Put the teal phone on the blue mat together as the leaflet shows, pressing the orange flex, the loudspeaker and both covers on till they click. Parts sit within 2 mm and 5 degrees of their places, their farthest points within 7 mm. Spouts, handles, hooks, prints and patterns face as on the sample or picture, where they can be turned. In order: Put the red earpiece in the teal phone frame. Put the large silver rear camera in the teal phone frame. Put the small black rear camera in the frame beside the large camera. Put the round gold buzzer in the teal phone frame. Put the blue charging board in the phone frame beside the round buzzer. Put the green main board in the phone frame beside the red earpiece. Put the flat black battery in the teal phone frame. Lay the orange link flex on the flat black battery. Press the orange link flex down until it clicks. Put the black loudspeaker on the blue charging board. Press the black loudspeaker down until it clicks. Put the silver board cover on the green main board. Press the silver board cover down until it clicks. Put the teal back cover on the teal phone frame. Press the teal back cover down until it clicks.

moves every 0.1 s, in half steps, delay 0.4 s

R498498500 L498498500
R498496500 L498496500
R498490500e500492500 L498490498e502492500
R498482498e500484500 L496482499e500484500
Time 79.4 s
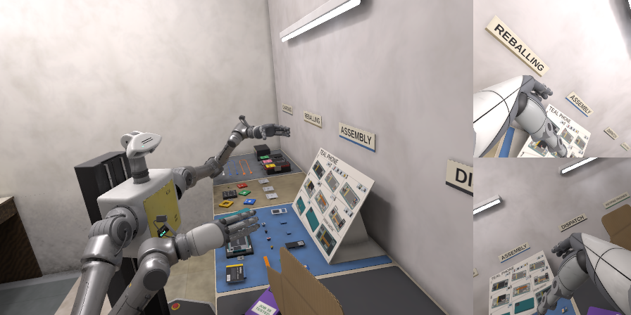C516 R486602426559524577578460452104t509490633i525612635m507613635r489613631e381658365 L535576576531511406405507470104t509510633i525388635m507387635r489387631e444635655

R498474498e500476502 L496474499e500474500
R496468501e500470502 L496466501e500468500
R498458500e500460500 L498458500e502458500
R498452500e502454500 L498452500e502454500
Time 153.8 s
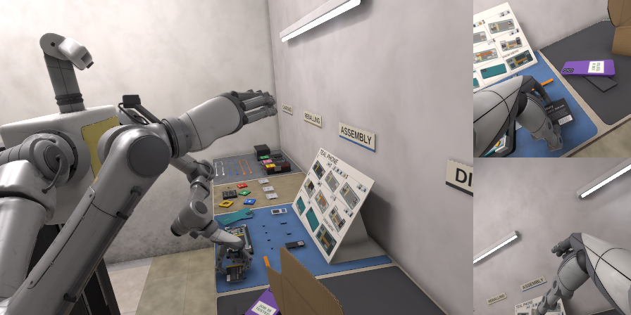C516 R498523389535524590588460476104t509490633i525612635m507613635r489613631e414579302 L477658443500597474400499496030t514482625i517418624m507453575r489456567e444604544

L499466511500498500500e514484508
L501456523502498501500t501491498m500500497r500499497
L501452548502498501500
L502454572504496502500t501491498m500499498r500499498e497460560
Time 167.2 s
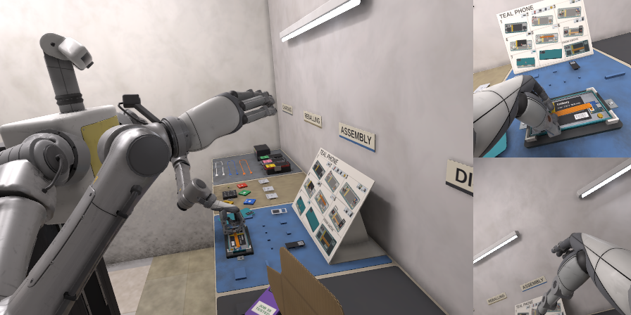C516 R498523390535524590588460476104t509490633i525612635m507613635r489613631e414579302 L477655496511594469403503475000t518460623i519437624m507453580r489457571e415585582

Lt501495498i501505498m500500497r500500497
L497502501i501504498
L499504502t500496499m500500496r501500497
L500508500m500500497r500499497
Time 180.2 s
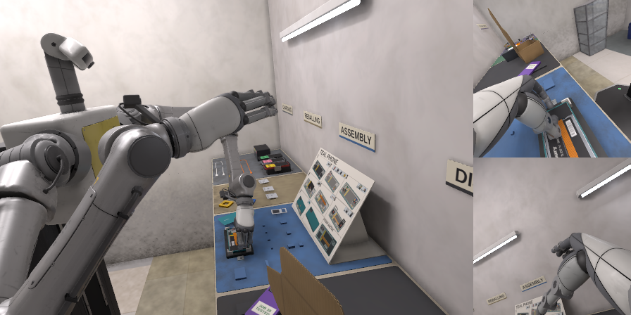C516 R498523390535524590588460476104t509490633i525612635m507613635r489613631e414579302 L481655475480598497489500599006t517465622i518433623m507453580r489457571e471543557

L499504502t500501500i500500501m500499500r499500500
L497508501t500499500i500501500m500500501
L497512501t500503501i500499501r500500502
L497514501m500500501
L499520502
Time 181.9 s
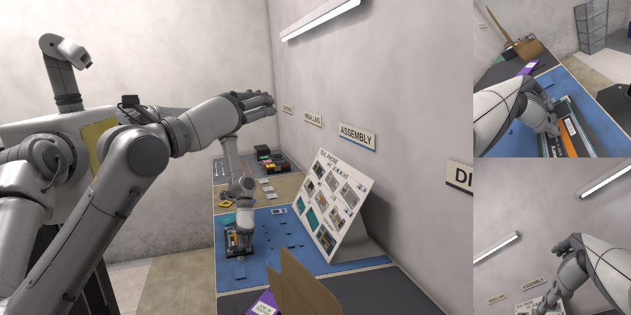C516 R497523390535524590588460476104t509490633i525612635m507613635r489613631e414579302 L481657475480598498489500599000t518462619i520439620m507453574r489456566e472545556

L535454556t497513501i498486502m500500502r500501505
L548464574500504500500t497519501i498481502m500500508r500501508
L558476585501504498500i498485501m500500508
L562486587501504498500r500500504
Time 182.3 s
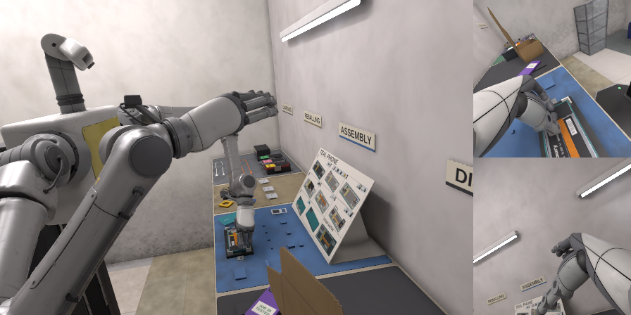C516 R498523389535524590588460476104t509490633i525612635m507613635r489613631e414579302 L483652476480598498489500599000t518460621i519439621m507453571r489456563e471539558

L564490588499504497500
L563494589499504497500e490514515
Re504502502 L561498588501504498500t500501500e487528516
L559500587502504496500e492536510
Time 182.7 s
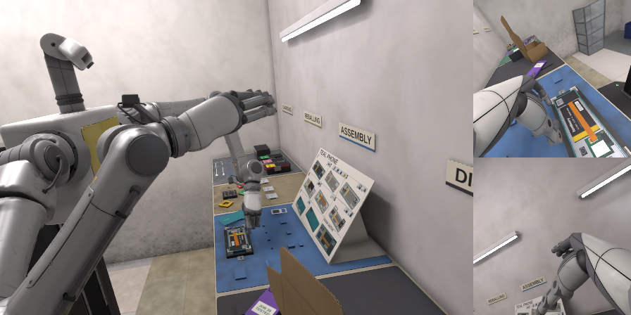C516 R498523390535524590588460476104t509490633i525612635m507613635r489613631e414579302 L494646492481598498492500600024t515477622i517421624m507453579r489457570e468532563

L561504588
L562508587502504496500
L561514584
L557518579502504496500
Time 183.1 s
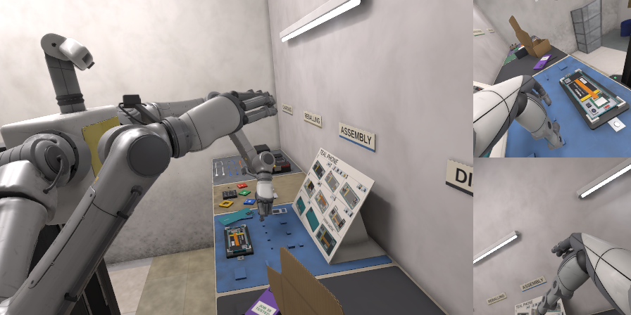C516 R498523390535524590588460476104t509490633i525612635m507613635r489613631e414579302 L507645511483598498495501600027t515479622i517419623m507453580r489457571e465536566

L553524575e511580467
L541528559502502496500
L529532543501502498500
L517526523
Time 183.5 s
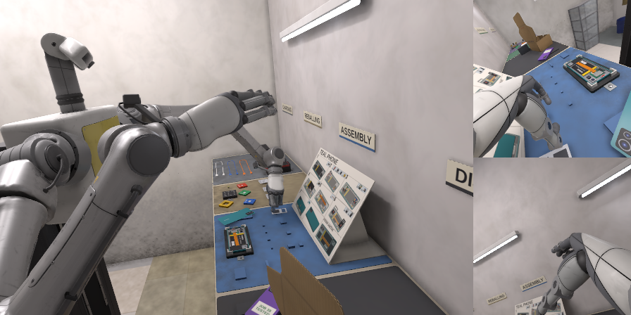C516 R498523390535524590588460476104t509490633i525612635m507613635r489613631e414579302 L521647529484599499497501600027t515480622i517419623m507453580r489457571e466545563

L507520508
L500512500
hold
hold
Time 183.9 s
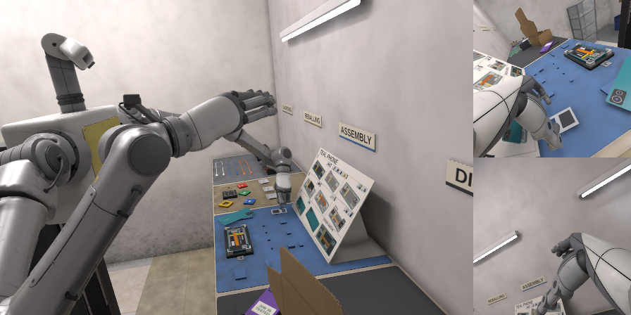C516 R498523390535524590588460476104t509490633i525612635m507613635r489613631e414579302 L529653541485599499499501600027t515480622i517419623m507453580r489457571e468561556

hold
hold
hold
hold
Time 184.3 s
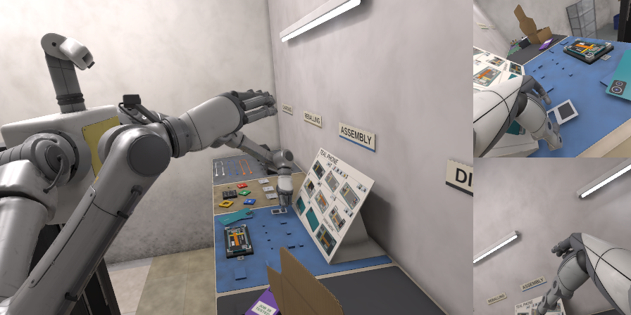C516 R498523390535524590588460476104t509490633i525612635m507613635r489613631e414579302 L530656541486599499499501600027t515480622i517419623m507453580r489457571e468564554

hold
hold
L495496497
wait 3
L491498500501500498500
L484498500
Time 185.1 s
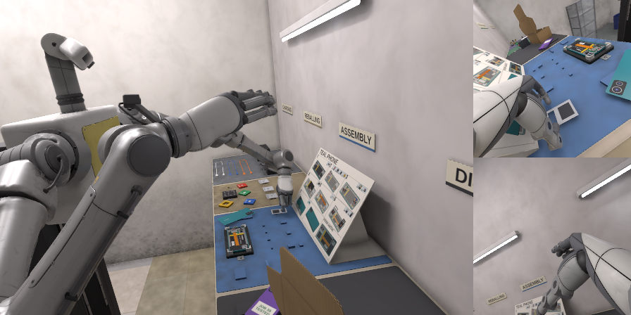C516 R498523390535524590588460476104t509490633i525612635m507613635r489613631e414579302 L530655541486599499499501600027t515480622i517419623m507453580r489457571e468563555

L481504501
L480512498500502500500
L487514499
L494512499
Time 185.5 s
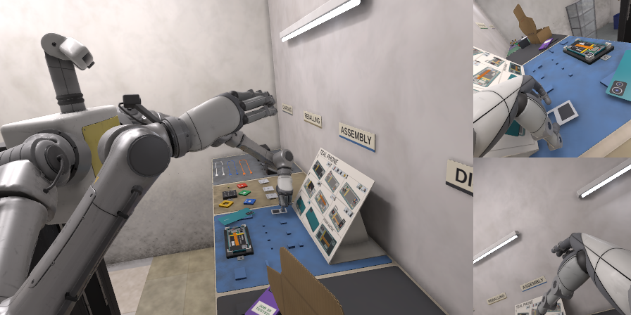C516 R498523390535524590588460476104t509490633i525612635m507613635r489613631e414579302 L529656541486599500499500600027t515480622i517419623m507453580r489457571e467561557

hold
hold
hold
Lt500497500i500503500
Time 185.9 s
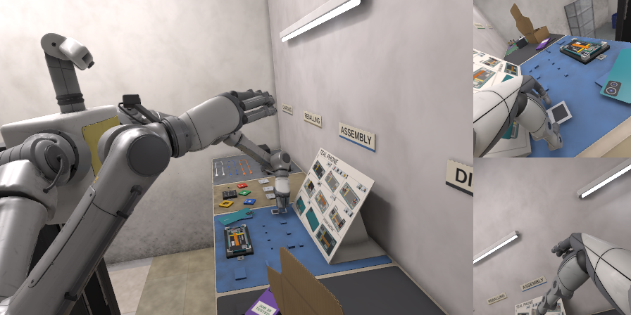C516 R498523390535524590588460476104t509490633i525612635m507613635r489613631e414579302 L526658541486599500500500600027t515480622i517419623m507453580r489457571e466562557

Lt501495500i501505500
hold
Lt501496500i501505500
Lt500496500i500505500
Lt500501500i500505500
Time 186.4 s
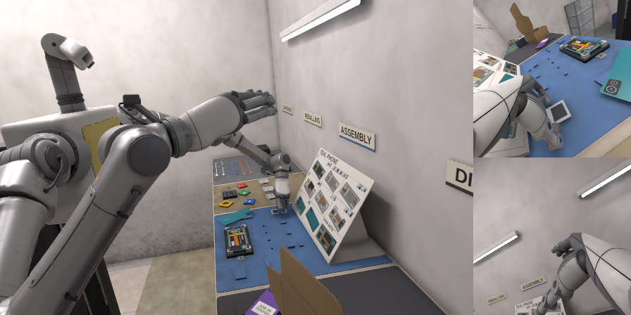C516 R498523390535524590588460476104t509490633i525612635m507613635r489613631e414579302 L526659541486599500500500600024t515477622i517422623m507453580r489457571e466562557

Li501506500
hold
Li501506499
Lt500499500i500506499
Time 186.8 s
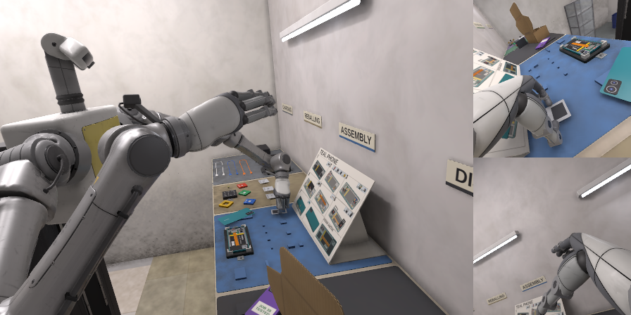C516 R498523390535524590588460476104t509490633i525612635m507613635r489613631e414579302 L526659541486599500500500600020t515475622i517425624m507453580r489457571e466562557

Lt500499500i500507499
Lt500499500
Li501507499
Lt500499500i501507499
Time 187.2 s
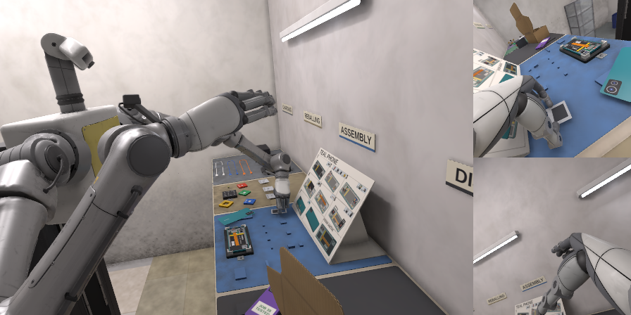C516 R498523390535524590588460476104t509490633i525612635m507613635r489613631e414579302 L526659541486599500500500600022t515478622i518428624m507453580r489457571e466562557

Li501507499
Li501508499
hold
Lt500498499i501508498
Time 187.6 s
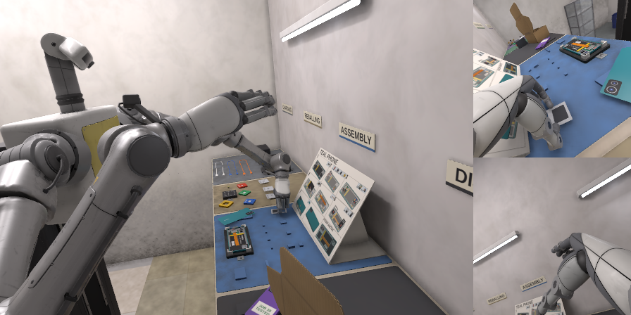C516 R498523390535524590588460476104t509490633i525612635m507613635r489613631e414579302 L526658541486599500500500600022t515480623i518431625m507453580r489457571e467562557

Li501509498
Lt500499499
Li501508498
Li501509498
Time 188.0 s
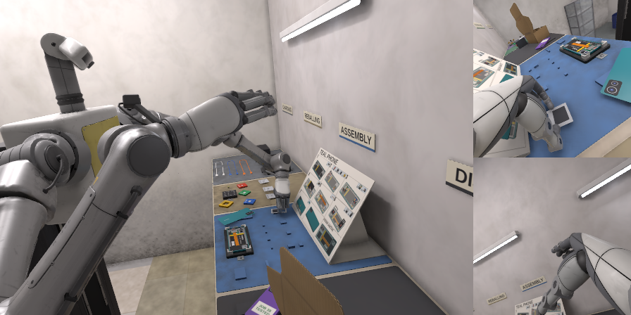C516 R498523390535524590588460476104t509490633i525612635m507613635r489613631e414579302 L526658541486599500500500600023t514482623i518433626m507453580r489457571e467562557

Lt501496500i501506498
Lt501492500i501506497m499500499r500500499
Lt501490499i501507496m500500496r500500497
hold
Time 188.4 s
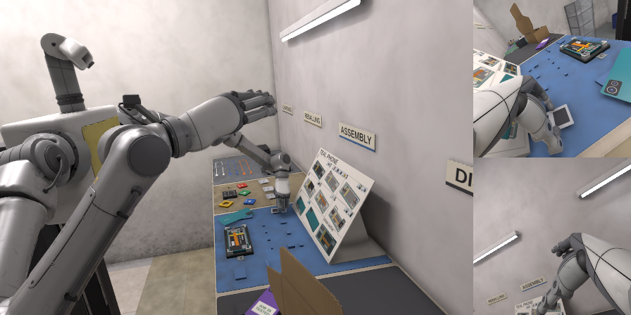C516 R498523390535524590588460476104t509490633i525612635m507613635r489613631e414579302 L526658541486599500500500600025t514486622i518437626m507453580r489457571e467562557

Lt501490498m500500497r500500497
Lt501490499m500500497r500500497
hold
Lt501491499m500500497r500500497
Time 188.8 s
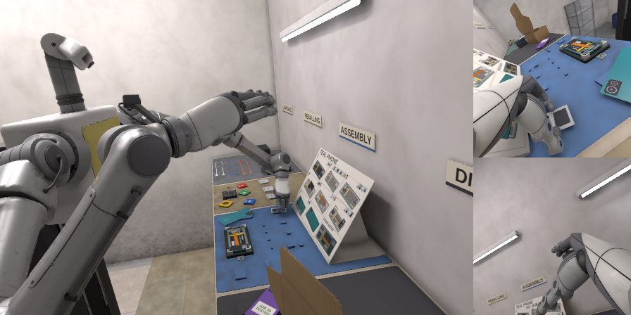C516 R498523390535524590588460476104t509490633i525612635m507613635r489613631e414579302 L526659541486599500500500600024t514485623i519438625m507453577r489456569e466562557

Lt501491499m500500497r500499497
L496496500
L496488500m500499497r500499498
L493472496
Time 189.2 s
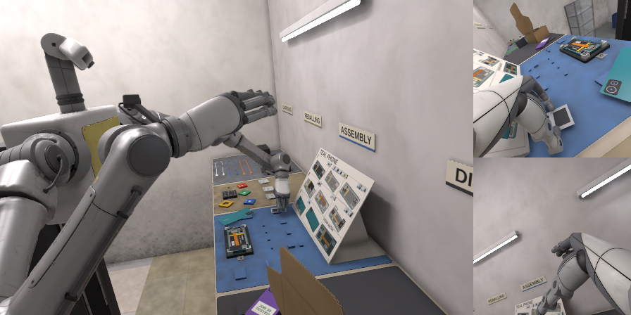C516 R498523390535524590588460476104t509490633i525612635m507613635r489613631e414579302 L526659541486599500500500600023t514485623i519438625m507453574r489456566e466562557

L485456490500498500500i502508496r500499498
L467448477
L446448461500496500500
L428456444498496499500
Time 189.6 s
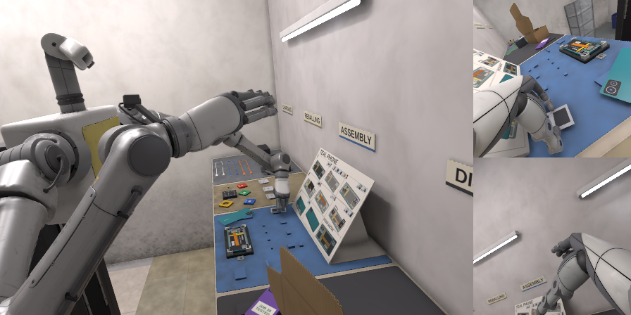C516 R498523390535524590588460476104t509490633i525612635m507613635r489613631e414579302 L526657541486599500500500600024t514485623i519437625m507452571r489455563e466559559

L418466434498494499500
L412478431497494501500
L411486430497494501500
L409496429e481476517
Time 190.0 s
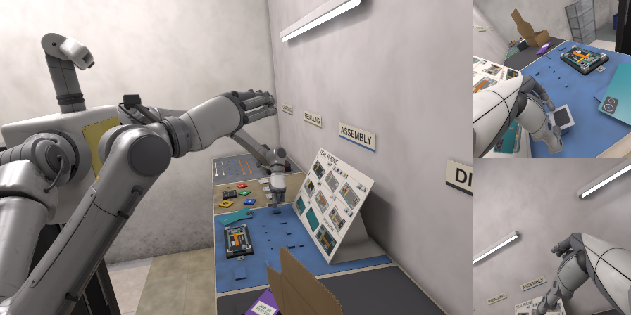C516 R498523390535524591588460476104t509490633i525612635m507613635r489613631e414579302 L516647533487599500498499600022t514483623i520439624m507452570r489454561e461542570

L409502429499496502500
L412510431499494502500
L417518439497494501500t500494499i500504499
L430526448497496501500t500496499i500503500
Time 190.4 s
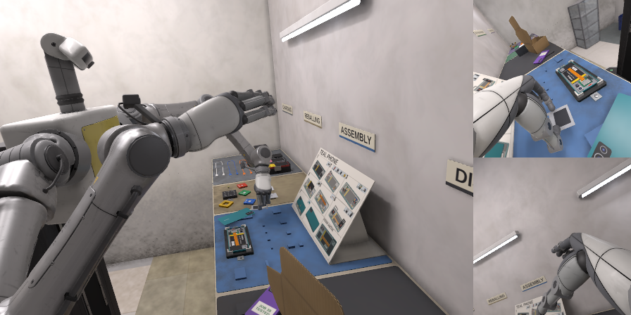C516 R498523390535524590588460476104t509490633i525612635m507613635r489613631e414579302 L500644520487599500494500600022t514483623i520439624m507452570r489454561e454534576

L450534463t500499500i499497502m499501511r500502510
L474524481t500497501i499499502
L491508495500498500500t501496501
Lt501495500
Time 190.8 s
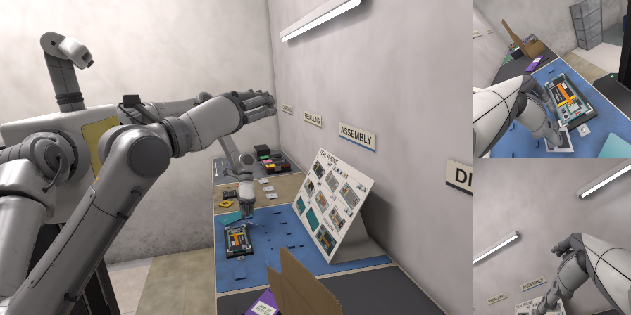C516 R498523390535524591588460476104t509490633i525612635m507613635r489613631e413579302 L483646506487599499490500600011t515475622i520445622m507452570r489454561e453535578

Lt501495500i500501500
Lt501495500
Lt501495500
Lt501495500
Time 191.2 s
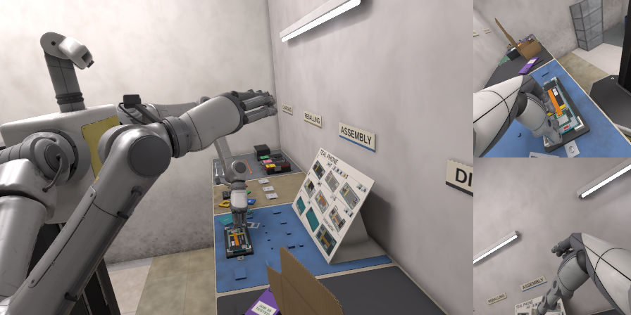C516 R498523390535524590588460476104t509490633i525612635m507613635r489613631e413579302 L478651503487599499489500599006t516471622i520444624m506453580r489457571e453538577

Lt501495500
L497492501t501495500
L499484502500502500500t501498500i500493500
L508472507500506500500t499502500i499490500
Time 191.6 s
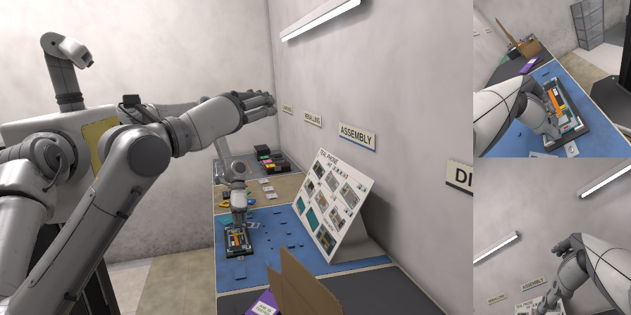C516 R498523390535524590588460476104t509490633i525612635m507613635r489613631e413579302 L478651503487599499489500599001t517466622i520444624m506453580r489456571e453538577

L518468517500512500500t499507500i499487500
L535472528500522500500t498510500i498488500
L546484537500530500500t498511500i498488500
L551498540500534500500t498512500i498489500
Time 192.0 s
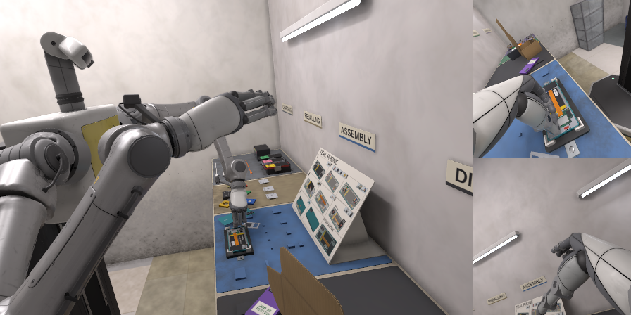C516 R498523390535524590588460476104t509490633i525612635m507613635r489613631e413579302 L478648503487599499490500600000t518461622i520441624m506453581r489456571e453535577

L551510540502534501500i499491500
L548526538502532501500
L542538535502530501500
L528546524500522500500t500501500
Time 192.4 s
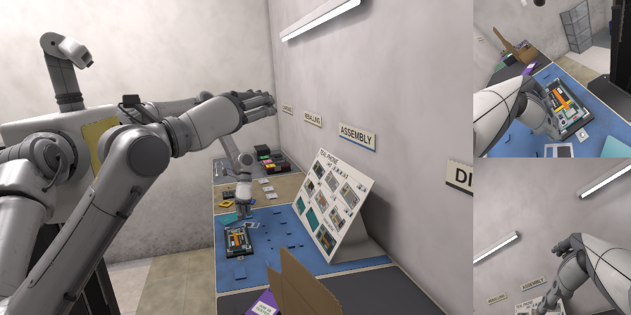C516 R498523390535524590588460476104t509490633i525612635m507613635r489613631e413579302 L486644509487599500507500600017t516472622i518426624m506453581r489456571e457533574

L516544513501512498500
L505534507
L501520503501502498500
hold
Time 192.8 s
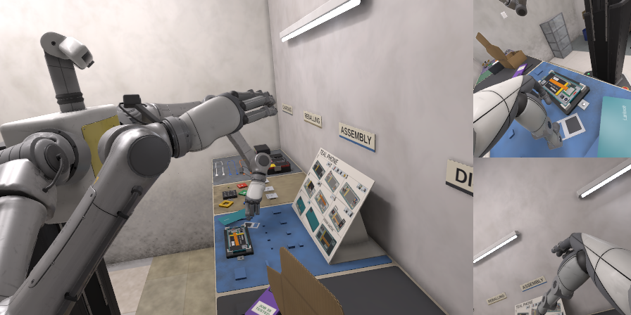C516 R498523390535524590588460476104t509490633i525612635m507613635r489613631e413579302 L497652517486599503531501595027t515479622i517419624m506453581r489456571e463541567

L498502499
hold
hold
hold
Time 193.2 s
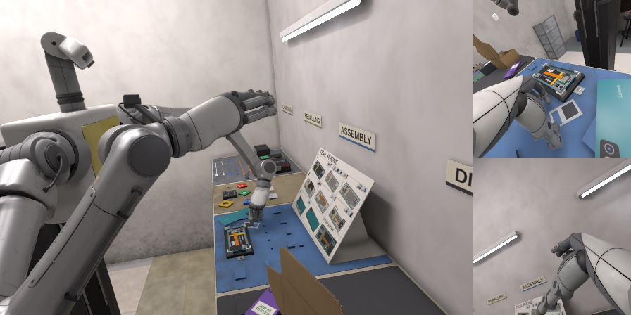C516 R498523390535524590588460476104t509490633i525612635m507613635r489613631e413579302 L498657518487599504533500594027t515479622i517419624m506453581r489456571e464545565

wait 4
L499498502
hold
hold
hold
L494500503
L488502505
L484508507
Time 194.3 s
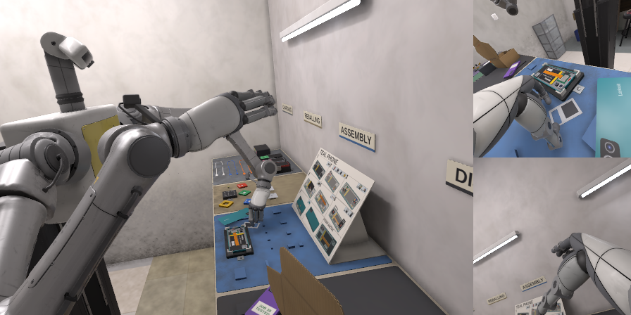C516 R498523390535524590588460476104t509490633i525612635m507613635r489613631e413579302 L498657519487599504533500594027t515479622i517419624m506453581r489456571e464545565

L483514506502500501500
L488516505
L495514502
hold
hold
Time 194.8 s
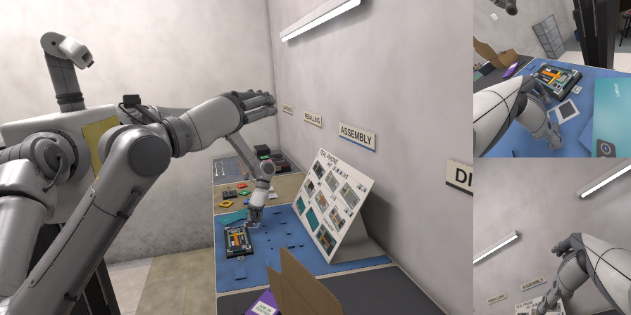C516 R498523390535524590588460476104t509490633i525612635m507613635r489613631e413579302 L496658520487599504533500594027t515479622i517419624m506453581r489456571e463546566

Lt500498500i499502500
Lt501495500i500505500
hold
Lt501495500
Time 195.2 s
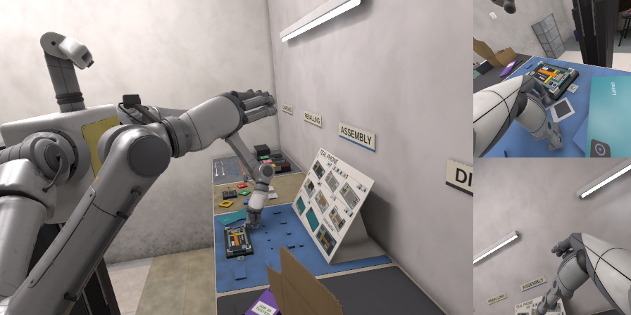C516 R498523390535524590588460476104t509490633i525612635m507613635r489613631e413579302 L495660520487599505533500594027t515479622i517419623m506453581r489456571e463547566

Lt501496500i501505500
Lt501496500
Lt500501500
L496502503500500500500i500505500
hold
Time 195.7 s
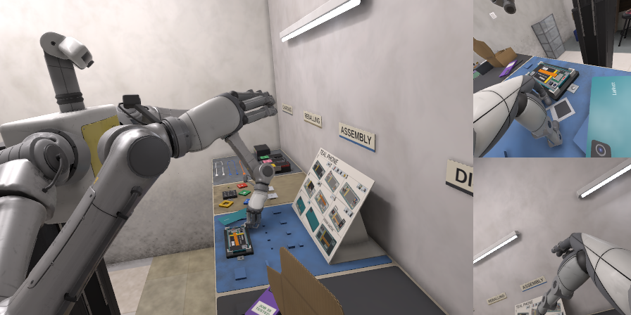C516 R498523390535524590588460476104t509490633i525612635m507613635r489613631e413579302 L495660520487599505533500594020t516474622i517423623m506453581r489456571e464547566

L498502504i500505500
Li501505500
Li501505500
Li501506500
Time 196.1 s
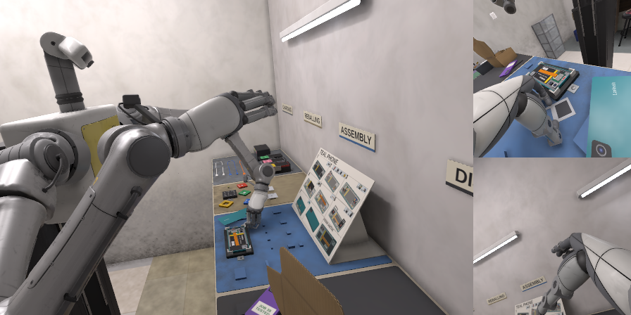C516 R498523390535524590588460476104t509490633i525612635m507613635r489613631e413579302 L495660520487599504533500594020t515475622i517424624m506453581r489456571e463548566

hold
hold
Li500507499
Lt500499500
hold
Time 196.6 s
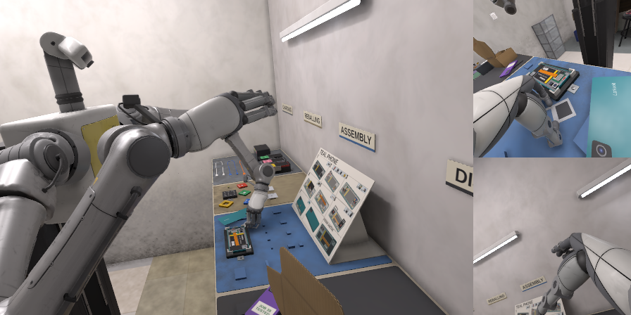C516 R498523389535524590588460476104t509490633i525612635m507613635r489613631e413579302 L495660519487599504533500594021t515476622i518426624m506453580r489456571e463548566

Lt500499500
hold
hold
Li501507499
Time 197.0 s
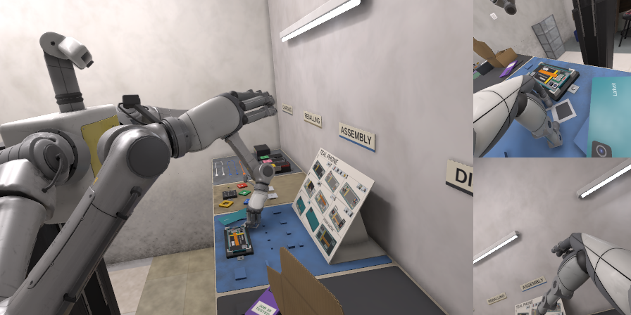C516 R498523390535524590588460476104t509490633i525612635m507613635r489613631e413579302 L495660520487599504533500594021t515477623i517427624m506453580r489456571e463548566

hold
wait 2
Li501507499
hold
hold
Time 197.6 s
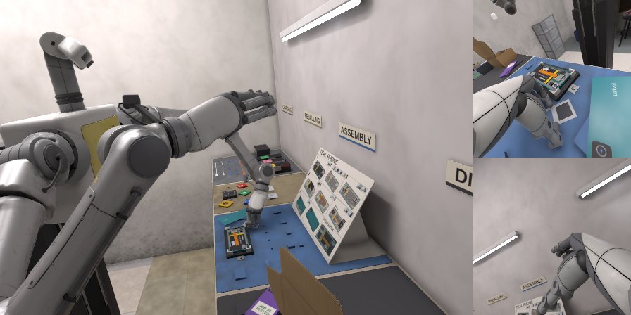C516 R498523389535524590588460476104t509490633i525612635m507613635r489613631e413579302 L495660519487599504533500594021t515478623i518428625m506453580r489456571e463548566

Lt500498499
hold
hold
Lt500499500i500507499
hold
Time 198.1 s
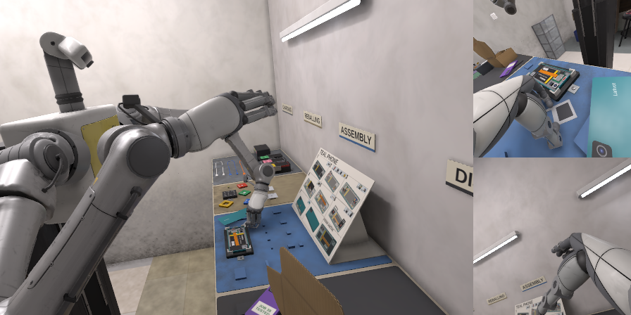C516 R498523389535524590588460476104t509490633i525612635m507613635r489613631e413579302 L495660519487599504533500594021t515478623i518428625m506453580r489456571e463548566

hold
Li501507499
hold
Li501507499
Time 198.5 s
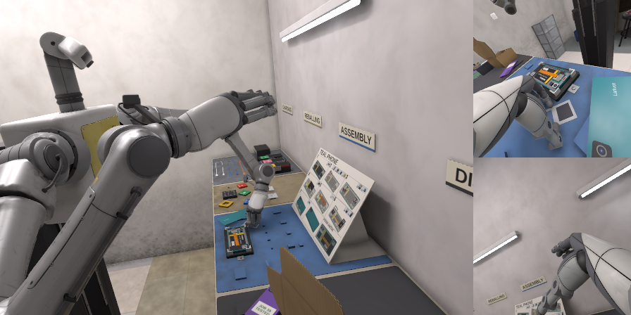C516 R498523389535524590588460476104t509490633i525612635m507613635r489613631e413579302 L495660519487599504533500594022t515479623i518429625m506453580r489456571e463548566

Li501508499
hold
hold
Lt500498499i501508498
Li501508498
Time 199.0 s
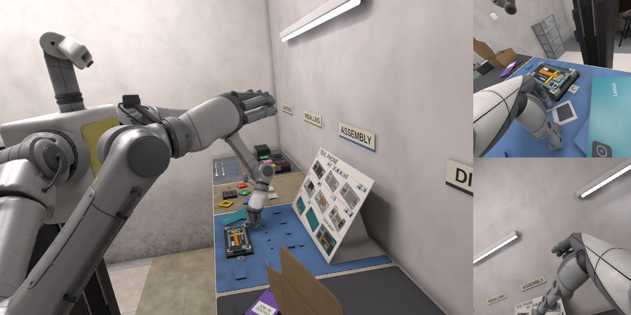C516 R498523389535524590588460476104t509490633i525612635m507613635r489613631e413579302 L495660519487599504533500594022t515480623i518430625m506453580r489456571e463547566

hold
Lt500498500
Li501508499
hold
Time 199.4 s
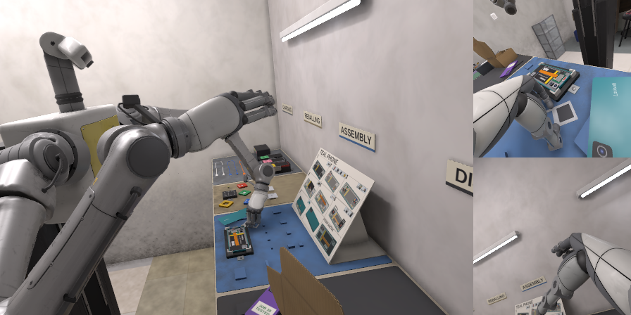C516 R498523389535524590588460476104t509490633i525612635m507613635r489613631e413579302 L495660519487599504533500594023t514481622i518432625m506453580r489456571e463547566

hold
Li501508498
Li501509498
hold
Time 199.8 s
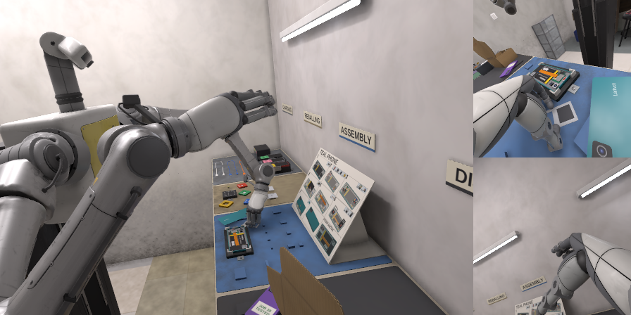C516 R498523389535524590588460476104t509490633i525612635m507613635r489613631e413579302 L495660519487599504533500594023t514482623i518433626m506453580r489456571e464547566

Lt501498499
Lt500499499i501509498
hold
hold
Li501508498
